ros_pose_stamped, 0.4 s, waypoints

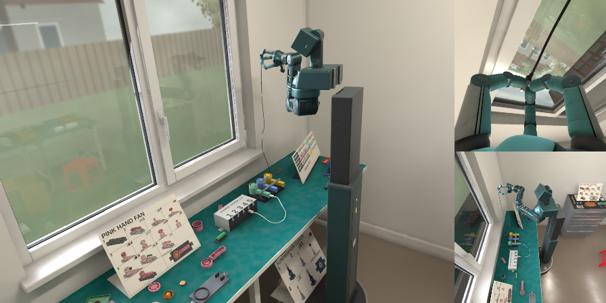R 472 -288 1580, 100 9 0, -9 100 -1, 5, tips 0 -17 137, 7 4 134, -7 4 133. Base. Camera -493 1473 1803, 55 -75 -37, -83 -55 -10
pose: {position: {x: 0.4724, y: -0.2885, z: 1.5801}, orientation: {x: -0.032, y: 0.707, z: 0.029, w: 0.706}}
gripper: {position: 0.0052}
thumb: {thumb_x: 0.0000, thumb_y: -0.0172, thumb_z: 0.1374}
index: {index_x: 0.0066, index_y: 0.0038, index_z: 0.1338}
middle: {middle_x: -0.0068, middle_y: 0.0039, middle_z: 0.1333}
base: {forward: 0.0000, left: 0.0000, turn_left: 0.000}

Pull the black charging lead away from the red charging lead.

pose: {position: {x: 0.4941, y: -0.2352, z: 1.7346}, orientation: {x: -0.142, y: 0.694, z: 0.138, w: 0.692}}
gripper: {position: 0.0000}
thumb: {thumb_x: 0.0000, thumb_y: -0.0042, thumb_z: 0.1284}
index: {index_x: -0.0008, index_y: -0.0011, index_z: 0.1274}
middle: {middle_x: -0.0008, middle_y: -0.0001, middle_z: 0.1283}
base: {forward: -0.0002, left: 0.0000, turn_left: 0.000}
